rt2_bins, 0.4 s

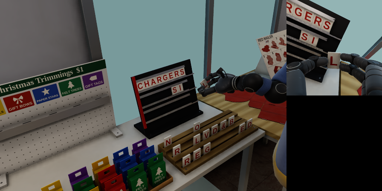R 666 -405 161, 94 -15 -32, -4 -94 33, 30, tips 0 -28 158, 15 25 160, -15 25 160. Camera 78 490 627, 69 -58 -43, -67 -74 -9

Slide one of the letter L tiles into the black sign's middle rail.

0 136 130 132 177 107 111 230 128 128 128 128 128 128 128 128 128
